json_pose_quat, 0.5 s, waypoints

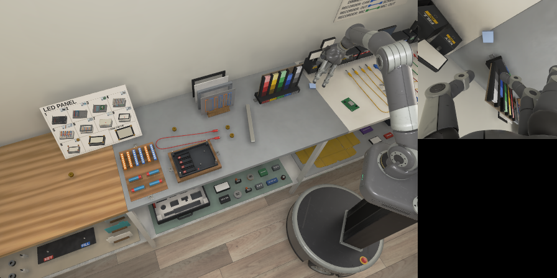R 485 -534 185, 37 -4 -93, -20 97 -12, 56, tips 0 -41 176, 30 125 157, 0 38 178, -30 124 157. Base. Camera 571 852 1334, 22 -50 -84, -92 -40 0
{"arm": {"position": [0.485, -0.534, 0.185], "rotation": [0.187, -0.111, 0.975, -0.042], "gripper": 0.056, "thumb": [0.000, -0.041, 0.176], "index": [0.030, 0.125, 0.157], "middle": [0.000, 0.038, 0.178], "ring": [-0.030, 0.124, 0.157]}, "base": [0.000, 0.000, 0.000]}

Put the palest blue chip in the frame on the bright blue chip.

{"arm": {"position": [0.484, -0.556, 0.051], "rotation": [0.000, -0.099, 0.995, 0.005], "index": [0.030, 0.125, 0.156], "ring": [-0.030, 0.124, 0.158]}}
